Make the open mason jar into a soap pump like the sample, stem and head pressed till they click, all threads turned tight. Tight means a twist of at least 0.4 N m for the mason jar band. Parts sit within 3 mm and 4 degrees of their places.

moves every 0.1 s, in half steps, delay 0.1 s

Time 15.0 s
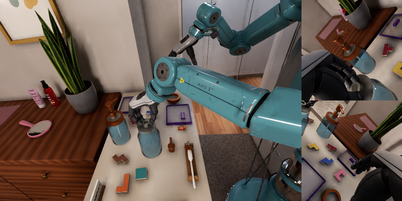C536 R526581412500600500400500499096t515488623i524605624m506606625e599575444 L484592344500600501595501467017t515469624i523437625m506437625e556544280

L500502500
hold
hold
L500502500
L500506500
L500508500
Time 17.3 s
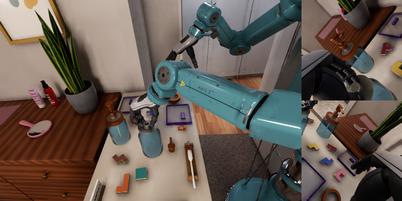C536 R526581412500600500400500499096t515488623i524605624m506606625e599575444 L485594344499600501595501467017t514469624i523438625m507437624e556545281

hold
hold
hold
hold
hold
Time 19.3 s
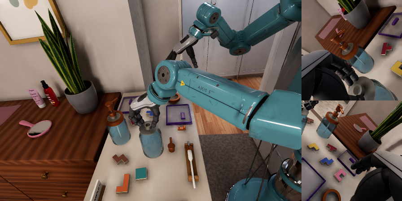C536 R526581412500600500400500499096t515488623i524605624m506606625e599575444 L485594344499600501595501467030t515476624i523431625m507430625e556545280

Lm499499500
Li501499500
hold
Lt500501501
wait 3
R499504502t500502501i500494501m500497500 L500498500t500503500i500497500m500497500
R491524508500498500500t500504501i500492501m500495500 L501482498504498501500t500508500i500492500m500492500
R483550516500496500500t500505501 L502466494508496500500t500514500i500487500m500487500
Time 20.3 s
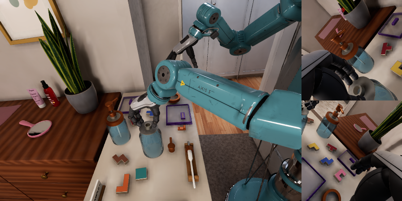C536 R525583413500600500400500498096t515489623i524600625m506604625e600575444 L485592344499600502595501468037t515479625i524427625m506427625e556545280

R474576523500494500500t500506501m500495500 L508470480519492500500t500517500i500483500m500483500
R468592530500494500500m501500500 L518484464527488500500t500519500i500482500m500482500e508518421
R465598531500494500500t500514503i499493501m500493500 L524500451532486499500t500519499i500482500m500482500
R468596530499492502500t500499500i499500500m500498500 L526510449534484500500t500518498i500484499m500482500
R473584527499494502500t500504501i500497500m500496500 L526518449535484500500i500489498
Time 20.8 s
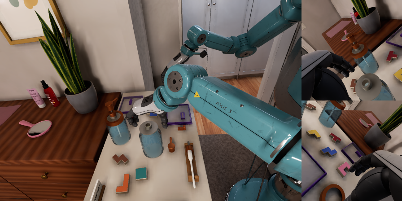C536 R517604419501600500400501493082t515499626i524594626m506598625e606579444 L489589337498598522597507478085t515503625i524402626m506403625e558548265

R476568522499496502500t501523501i500489501m500488500 L525522451535484500500
R486538510t500498499i501502500m500501500 L522522455534484498500
R495512503t500507501i500497501m500494500 L521520460534484498500
R500500500502500501500t499485497i500509499m500507500 L518518468532486499500
L514514475527488500500
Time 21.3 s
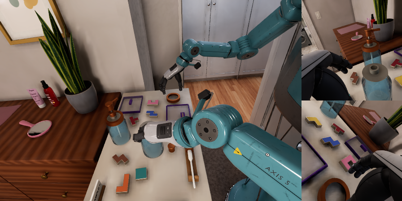C536 R514615423500600500401500490072t515505627i524592627m506592626e607580442 L495594325492584553599511498096t515512623i524394624m506394625e572563244

Ri500505499 L506508487515492500500
hold
hold
hold
hold
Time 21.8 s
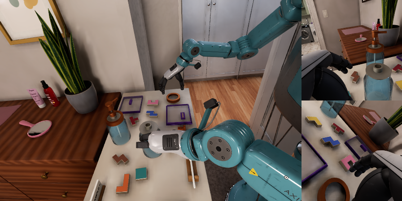C536 R514615423500600500400500490086t515497624i524597626m506597626e607580442 L496595324489581558599512502096t515512623i524394624m506394625e575565242

R500500500
L500500500
hold
R500506500
R501520498
R501532498
R501538498
R501536498t500505500i500496500m500495500
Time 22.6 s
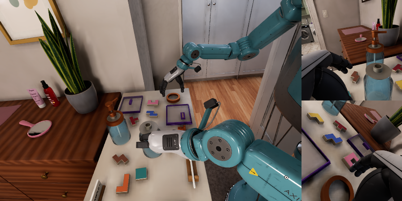C536 R514620423500600500400500490086t515497624i524597626m506597626e607581441 L496595324489581558599512502096t515512623i524394624m506394625e575565242

R502530501t500511500i500490500m500490500
R502522501t500503501i500499500m500499500
R500514500t501508500i500497500m500497499
R500508500t500503500i500498500m500497500
Rt500502500i500497500
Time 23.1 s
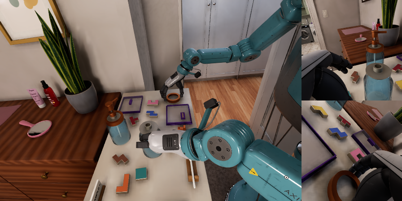C536 R514626423500600500400500490072t515505625i524592626m506592625e608583439 L496595324489581558599512502096t515512623i524394624m506394625e575565242

Rt500497500i500501500m500495501
Rt500505500i500499500m500499500
Rt501514499i500496500m500497499
Rt501519499i500493500m500495499
Rt501515499m500493499
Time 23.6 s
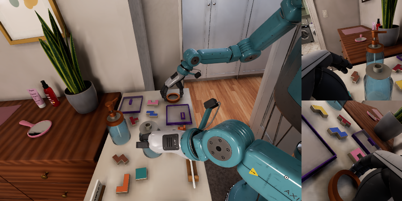C536 R514627423500600500400500490067t515508624i524590625m506590625e609583439 L496595324489581558599512502096t515512623i524394624m506394625e575565242

Rt500515499i499490500m500490499
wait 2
R496474492t501516499 L497508501515494500500
R491450481500498500500 L497518503529488501500
R484434457500496500500 L495526503534484500500
R476430434500494500500 L492530504535482500500
